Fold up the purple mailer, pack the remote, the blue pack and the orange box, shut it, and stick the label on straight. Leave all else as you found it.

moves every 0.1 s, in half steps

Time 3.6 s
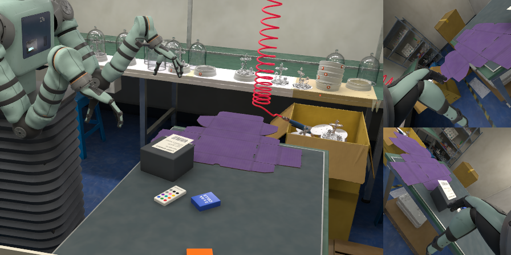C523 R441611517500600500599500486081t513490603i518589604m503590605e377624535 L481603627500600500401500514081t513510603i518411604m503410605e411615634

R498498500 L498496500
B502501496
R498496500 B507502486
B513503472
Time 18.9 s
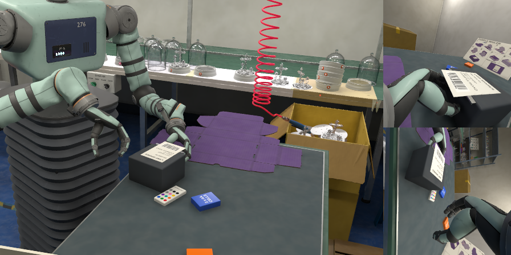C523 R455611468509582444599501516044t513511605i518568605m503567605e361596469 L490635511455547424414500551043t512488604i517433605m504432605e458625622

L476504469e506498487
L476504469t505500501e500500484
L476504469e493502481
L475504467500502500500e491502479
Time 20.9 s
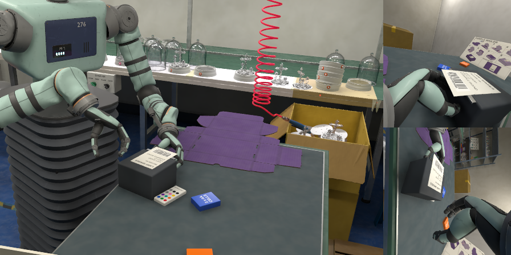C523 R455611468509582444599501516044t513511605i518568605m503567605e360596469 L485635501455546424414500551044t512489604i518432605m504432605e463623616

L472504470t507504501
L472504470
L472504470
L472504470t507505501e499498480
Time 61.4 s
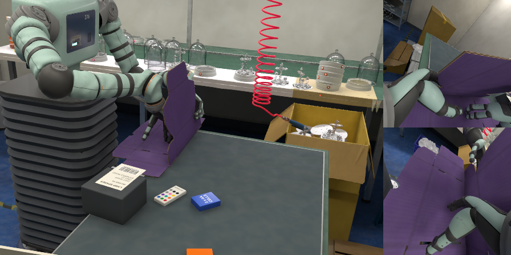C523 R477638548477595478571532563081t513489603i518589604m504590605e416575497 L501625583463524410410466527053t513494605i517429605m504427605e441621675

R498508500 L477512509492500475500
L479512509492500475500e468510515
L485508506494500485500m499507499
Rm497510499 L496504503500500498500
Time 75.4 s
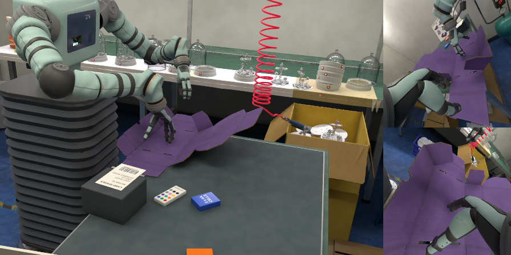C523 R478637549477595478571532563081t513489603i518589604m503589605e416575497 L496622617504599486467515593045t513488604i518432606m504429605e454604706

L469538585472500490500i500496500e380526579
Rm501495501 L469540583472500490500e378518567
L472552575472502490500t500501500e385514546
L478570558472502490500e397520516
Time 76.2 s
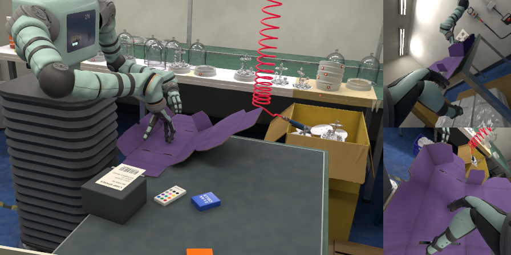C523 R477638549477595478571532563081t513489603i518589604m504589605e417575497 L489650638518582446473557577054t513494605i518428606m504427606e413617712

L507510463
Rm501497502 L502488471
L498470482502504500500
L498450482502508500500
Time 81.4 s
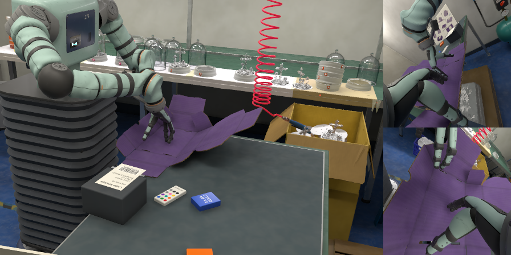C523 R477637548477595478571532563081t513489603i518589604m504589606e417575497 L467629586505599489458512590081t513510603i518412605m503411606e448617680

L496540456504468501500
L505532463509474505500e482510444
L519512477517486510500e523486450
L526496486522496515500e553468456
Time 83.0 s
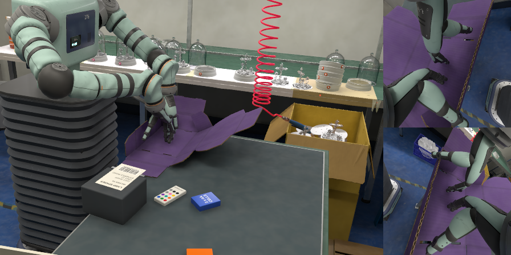C523 R477638548477595478571532563081t513489603i518589604m503590605e417575497 L479635577465587534438451561081t512513602i518412605m503411605e469596649

Lt500494502
Lt500493502
Lm500498501
Rm500510498 Lt500492502
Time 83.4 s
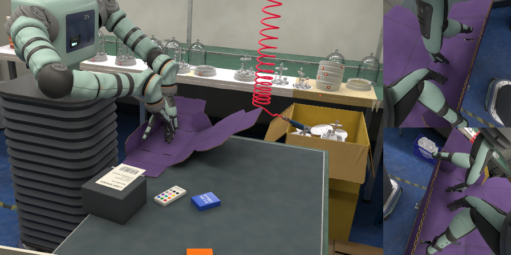C523 R477637548477595478571532563081t513489603i518589604m503590605e417575497 L479635576464587535438450560081t512512602i518412605m503412605e469595648

Lt501492502
hold
Lm501497500
Lt501493501
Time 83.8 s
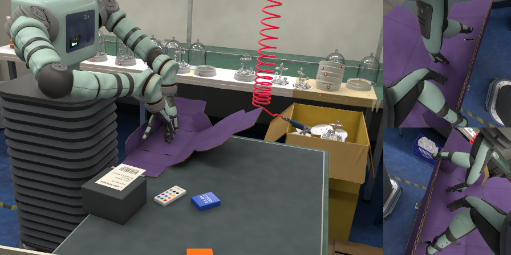C523 R477637548477595478571532563081t513489603i518589604m503590605e417575497 L479635576464587534438450561081t513510603i518412605m503412605e469595648

Lm500496500
hold
Rm501510498 Lt500497500
Lt499498500
Lt499499500m500496501
hold
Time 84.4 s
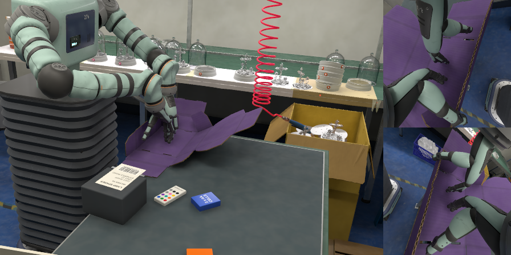C523 R477637548477595478571532563081t513489603i518589604m503590605e417575497 L479635576465587534438451561081t513508603i518412605m503412605e469595648

hold
hold
Lm500494500
hold
hold
hold
Lm500493500
hold
hold
Lm500492499
hold
hold
hold
Lt500498500m500492499
Lm500491499
hold
hold
hold
hold
Lm500490498
Rm501509499
hold
hold
Lm500490499
Lm500489499
hold
hold
hold
hold
Lm500488498
hold
Rm501509498
hold
hold
hold
Lm500487497
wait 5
Lm500486497
Rt500501500i500499500m500505499
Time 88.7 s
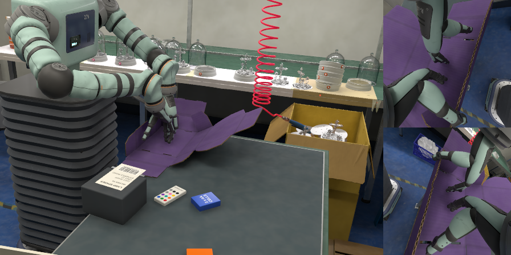C523 R477638548477595478571532563081t513489603i518589604m503590605e417575497 L479635577465587534437451560081t513507603i518412605m503411605e469595648

R500482500500496502500t500505501i500496501m500496500
R502444498506492497500t500505501i500493501m500494500
R490430475507490495500t500507501i500493501m500494501
R470446446509490495500i500496500m500494500
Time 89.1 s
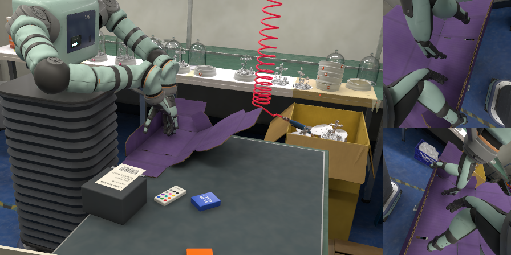C523 R476628546480596480569528567076t513495604i518582606m503585605e414570493 L480635577464587534438451561081t514507603i518412605m504411605e469595648

R457464425509492493500t500507501i500498500m500497500 Lm500485497
R455470419509492493500t499500500i500501500m500499500
R453472420509490493500t500499500i500501500m500498500 Lm500485497
R453474422509490493500t500499500i501500500 Lm500485497
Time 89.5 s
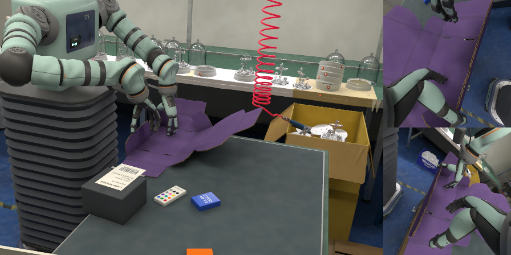C523 R467621529488598486565518574071t513498605i518581605m503583605e395562484 L479635577464587534437451560081t513507603i518412605m504411605e469595649

R441482450509490493500i500499500
R424492488509492493500 Lm500484497
R419506513509492493500
R427524524511490492500
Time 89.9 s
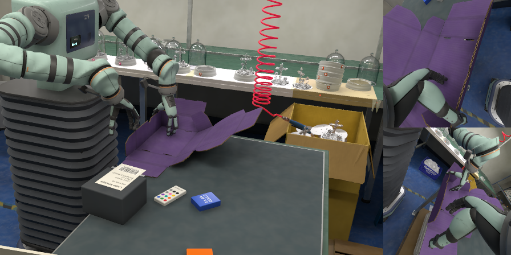C523 R451620524495600493561509579070t513498605i518580606m503581605e377554481 L479635577464587534437451560081t513507603i518412605m503411605e469595649

R456554516511490494500
R492580503509490495500
R521564491505494495500
R538526481502498498500
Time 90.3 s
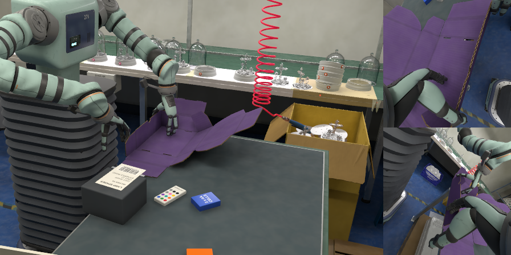C523 R448633525500600500556500583070t513498605i518580606m504581605e374562482 L479635576465587534437451560081t513507603i518412605m503411606e469595649

R546502485
R552498495
R554498509
R552498523 Lm500483495
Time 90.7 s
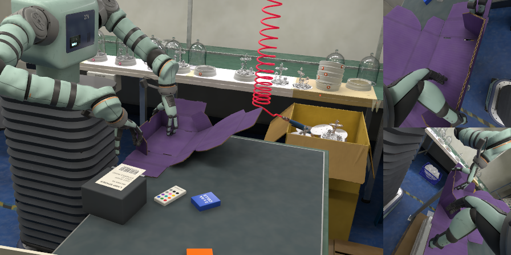C523 R458634523501600500555500583069t513498605i518580606m504580605e382568483 L479635576465587534437451560081t513507603i518412605m503411606e469595649

R543498534 Lt499499500
R532498540
R518498544m499501501
R509498547
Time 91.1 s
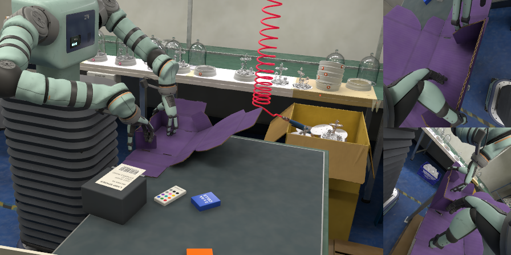C523 R465634532500600500556500583069t513498605i517579606m503581605e390572485 L479635577464587534437451560081t513507603i518412605m503411605e469595648

R497498549
R487496548m501499500
R486496532i501502499 Lm500482495
R494498513
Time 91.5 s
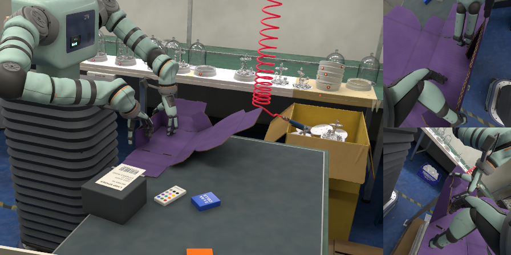C523 R464634541501600499556500583069t513498605i517580605m504581606e391573486 L479635577464587534437451560081t513507603i518412605m503411605e469595648

R502494488
R511486464
R515482451
R515480449
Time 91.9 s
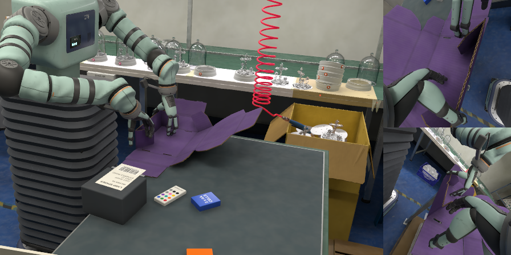C523 R465632534501600500556500583070t513498605i518581605m504580606e390571485 L479635577464587534437451560081t513507603i518412605m503411605e469595648

R519466459498510502500i500500501 Lm500482495
R523446475495524507500i500499501
R533452477493530511500
R544472470493532511500 Lm500481495
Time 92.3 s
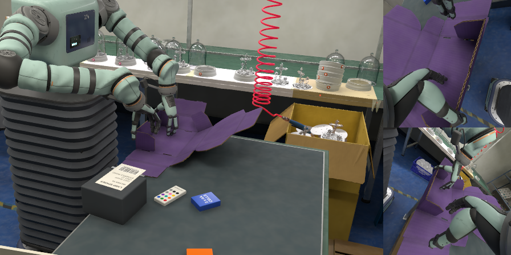C523 R470623527496600497567505574070t513498605i518581606m504580606e392564484 L479635577464587534437451560081t513507603i518412605m503411605e469595648

R550486465495532511500
R551492463495532511500
R554496464493532509500
R554496464491532509500
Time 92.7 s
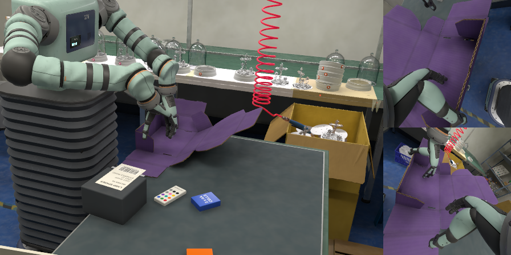C523 R482621518486599496583514555069t513498605i518580606m504580606e401563486 L479635577464587534437451560081t513507603i518412605m503411605e469595648

R556500466491532509500
R558506470493532509500
R552522481493532509500
R539542491493530509500
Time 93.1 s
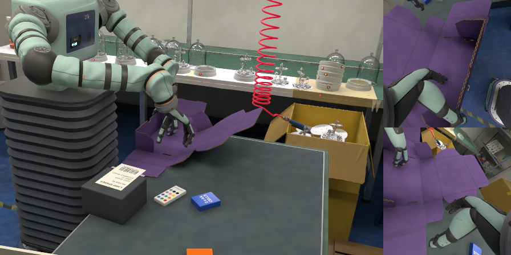C523 R493623512477597495592523532069t513498605i518580606m504580606e412564491 L479635577464587534437451560081t513507603i518412605m503411605e469595648

R522556499493530509500 Lm500481495
R505564507491532509500e527518520
R484538514493522507500e503502504
R460496516
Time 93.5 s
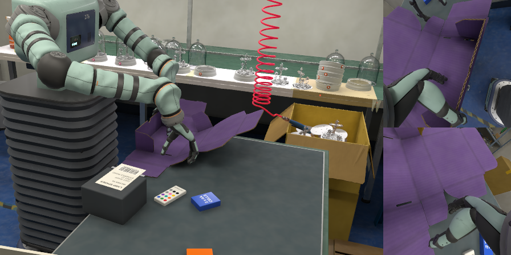C523 R494634513470595496595531511070t513498605i518582605m504580606e417567494 L479635577464587534438450560081t513507603i518412605m504411605e469595648

R446470518500496500500 Lt498499500
R441466522500490502500
R452470533500482502500i501496500 Lm500480494
R470478545502476502500
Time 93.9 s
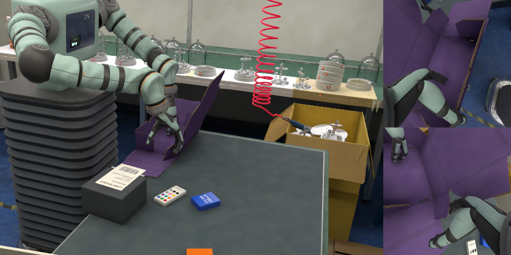C523 R483628518470595494594530517070t513498605i518581605m504580606e409561489 L479635577464587534437451560081t513507603i518412605m503411605e469595649

R491486554502472500500i500498500
R512494559502472498500 Lt499499500
R528504553501472496500i501500500
R540516543503472494500 Lt500499500
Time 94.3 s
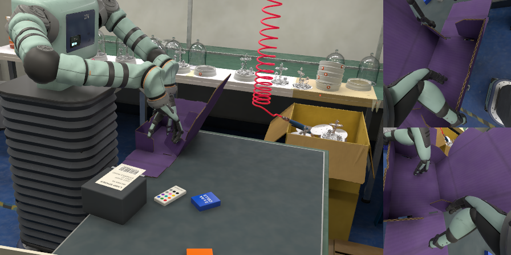C523 R484627529474596489589528536068t513498605i517579605m504580606e413563491 L479635577464587534437451560081t513506603i518412605m503410605e469595648

R541526531505476491500i501501500m500501499
R531534518505480491500i500501500
R517526510503488494500
R506510503
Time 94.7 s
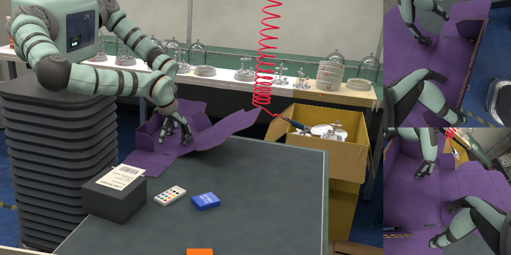C523 R491633534481597488584522550069t513498605i518580605m503579605e417570495 L479635577464587534437451560081t513506603i518412605m504411605e469595648

R489486491500498500500m500502500
R470464476i500501500
R462456471
R460456471
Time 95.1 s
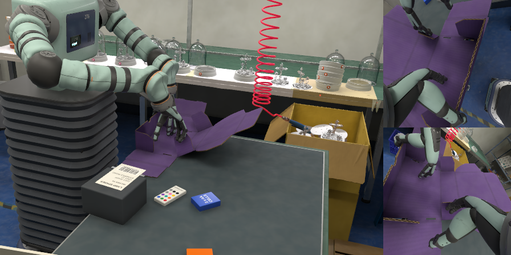C523 R486627530482598488583522551070t513498605i518580605m503581605e411565491 L479635577464587534437451560081t513506603i518412605m504410605e469595649

R473468478
R488484489m500499500
R498494498
hold
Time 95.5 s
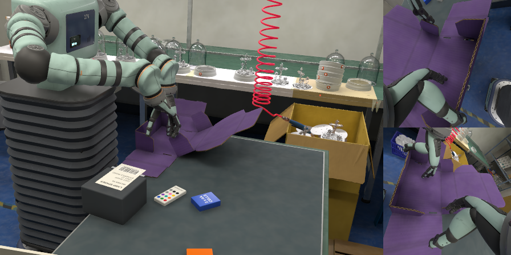C523 R482623527482598488583522551070t513498605i518581605m503581605e407562488 L479635577464587534437451560081t513506603i518412605m504410605e469595648

hold
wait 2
R502500500
R504500497
hold
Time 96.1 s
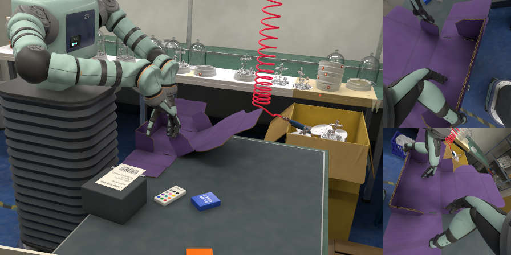C523 R482623526481598488583522551069t513498605i518581605m504580605e407562488 L479635577464587534437451560081t513506603i518412605m504410605e469595648

hold
hold
Lm500480495
hold
Rm500501501
hold
Lt499500500
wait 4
Rm500500499 Lm500480493
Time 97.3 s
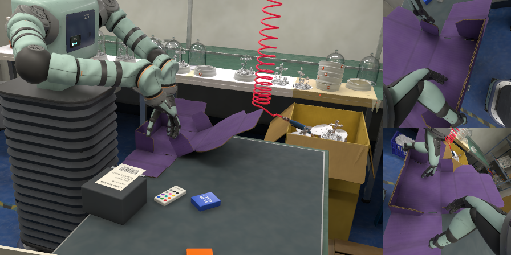C523 R482623526481598488583522551070t513498605i518581605m504581605e407562488 L479635577465587534437451560081t513507603i518412605m504411605e469595648

hold
hold
Lm499479494
hold
hold
hold
hold
hold
Lm500480494
hold
hold
hold
Lt498499500
hold
hold
hold
hold
Lt499499500
hold
hold
hold
hold
hold
hold
hold
hold
hold
Lt500499500
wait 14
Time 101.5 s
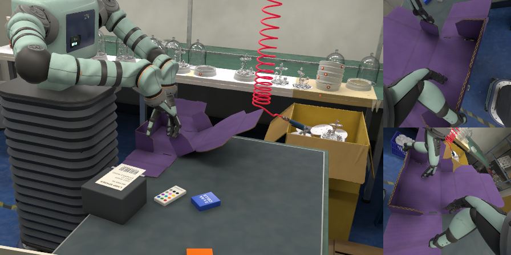C523 R482623526481598488583522551070t513498605i518581605m504581605e407562488 L479635577464587534437451560081t514506602i518412605m503410605e469595648

R496492503512508498500
R493486505526516498500
R493484505530518498500 Lt499500500
R495484505530518498500
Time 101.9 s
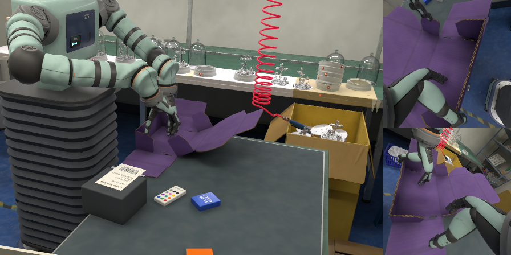C523 R481621528482598505588514545070t513498605i518581605m504581605e403562487 L479635577464587534437451560081t514506602i518412605m503410605e469595649

R499484504532518498500
R504486499532518500500
R510492497530518500500
R516496496530518498500
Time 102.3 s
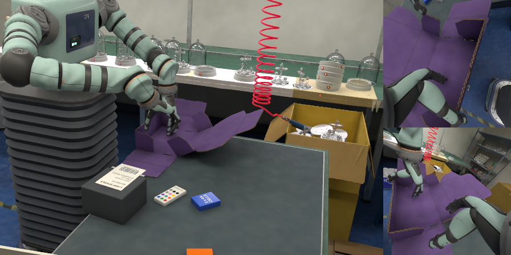C523 R482618528485594530594504534070t513498605i518581605m504581605e398564486 L479635577464587534437451560081t514507602i518412605m503410605e469595648

R518500496530518498500 Lm500479494
R518502496530518498500 Lt498499500
R518502496530518496500
R518504498530518496500
